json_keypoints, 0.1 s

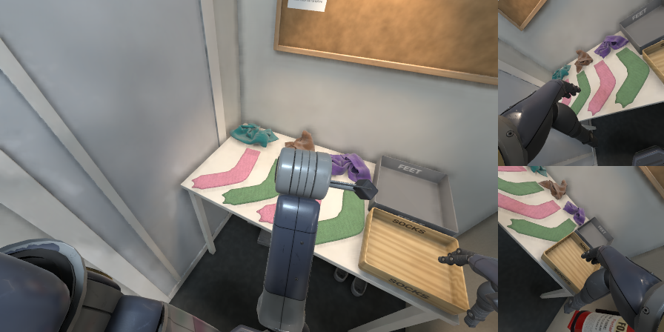R 337 -380 1039, 0 0 -100, 100 0 0, 96, tips 15 -12 123, 21 106 124, 4 106 125, -13 107 122, -28 104 102. L 424 -19 1114, 0 0 -100, -100 0 0, 96, tips 15 12 123, 21 -106 124, 4 -106 125, -13 -107 122, -28 -104 102. Base. Head 15 45. Camera 105 16 1527, 68 18 -71, 26 -97 0
{"right": {"points": [336.5, -380.8, 1159.5, 278.7, -380.5, 1039.4, 394.7, -380.5, 1039.6], "thumb": [14.9, -12.0, 123.1], "index": [21.1, 105.6, 124.2], "middle": [3.9, 106.3, 125.3], "ring": [-12.6, 106.7, 121.6], "little": [-28.2, 104.3, 102.2]}, "left": {"points": [423.8, -19.8, 1234.4, 366.1, -19.5, 1114.3, 482.1, -19.5, 1114.6], "thumb": [15.1, 12.0, 123.1], "index": [21.1, -105.7, 124.2], "middle": [4.0, -106.2, 125.3], "ring": [-12.5, -106.9, 121.5], "little": [-28.1, -104.4, 102.2]}, "base": [0.0, 0.0, 0.000], "head": [0.260, 0.786]}

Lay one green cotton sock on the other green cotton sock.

{"right": {"points": [340.3, -379.5, 1158.8, 282.0, -379.3, 1039.0, 398.0, -379.3, 1038.7]}, "left": {"points": [428.0, -18.7, 1232.9, 369.8, -18.5, 1113.0, 485.8, -18.5, 1112.8]}, "base": [43.0, 23.9, -0.047], "head": [0.259, 0.786]}
